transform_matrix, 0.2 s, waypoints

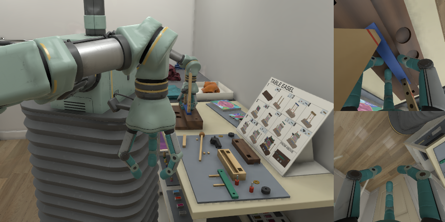R 320 -346 278, 0 0 -100, 70 71 0, 42, tips 0 -29 147, 25 15 146, -25 15 146. L 193 675 63, -4 -3 -100, -94 -35 5, 33, tips 0 29 146, 17 -14 144, -18 -14 144. Base. Camera 478 -814 571, -25 91 -33, 96 27 2
right matrix: -0.710 0.704 -0.004 0.320 0.704 0.710 -0.001 -0.346 0.002 -0.003 -1.000 0.278; gripper: 0.042; thumb: 0.000 -0.029 0.147; index: 0.025 0.015 0.146; middle: -0.025 0.015 0.146
left matrix: 0.347 -0.937 -0.039 0.193 -0.938 -0.346 -0.025 0.675 0.010 0.045 -0.999 0.063; gripper: 0.033; thumb: 0.000 0.029 0.146; index: 0.017 -0.014 0.144; middle: -0.018 -0.014 0.144
base: 0.000 0.000 0.000

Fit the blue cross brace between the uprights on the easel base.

right matrix: -0.710 0.704 -0.004 0.320 0.704 0.710 0.001 -0.346 0.003 -0.002 -1.000 0.278; gripper: 0.041; index: 0.025 0.014 0.146; middle: -0.024 0.014 0.147
left matrix: 0.347 -0.937 -0.037 0.193 -0.938 -0.346 -0.026 0.676 0.011 0.044 -0.999 0.072; gripper: 0.034; thumb: 0.000 0.030 0.147
